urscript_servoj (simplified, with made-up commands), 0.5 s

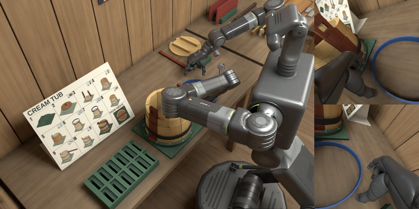R joints 93 73 -109 117 74 -35 23, 429 -252 54, -7 12 -99, 87 49 0, 55, tips 15 -1 124, 15 94 125, 6 44 74, -10 40 67, -22 39 60. L joints 86 -3 -105 117 53 -110 152, 320 -65 55, 7 -12 -99, -87 -50 0, 54, tips 15 0 125, 15 -94 125, 6 -44 75, -10 -41 66, -21 -39 60. Torso joints 269. Base. Camera 29 879 1146, 33 -58 -74, -89 -45 -4
right: servoj([1.6204, 1.2659, -1.9067, 2.0410, 1.2916, -0.6135, 0.4050])
right: rq_move(110)
right: set_thumb([0.015, -0.001, 0.124])
right: set_index([0.015, 0.094, 0.125])
right: set_middle([0.006, 0.044, 0.074])
right: set_ring([-0.010, 0.040, 0.067])
right: set_little([-0.022, 0.039, 0.060])
left: servoj([1.5033, -0.0606, -1.8315, 2.0363, 0.9223, -1.9179, 2.6584])
left: rq_move(111)
left: set_thumb([0.015, 0.000, 0.125])
left: set_index([0.015, -0.094, 0.125])
left: set_middle([0.006, -0.044, 0.075])
left: set_ring([-0.010, -0.041, 0.066])
left: set_little([-0.021, -0.039, 0.060])
set_torso([0.269])
set_base([0.000, 0.000, 0.0000])

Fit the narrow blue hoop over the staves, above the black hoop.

right: servoj([1.5409, 1.2299, -1.9385, 1.9975, 1.2033, -0.5251, 0.4406])
right: set_middle([0.006, 0.044, 0.075])
right: set_little([-0.021, 0.039, 0.060])
left: servoj([1.3416, -0.0462, -1.8328, 1.9714, 0.7515, -1.9467, 2.5759])
left: set_thumb([0.015, 0.001, 0.125])
left: set_little([-0.021, -0.039, 0.059])
set_base([0.000, 0.000, -0.0002])
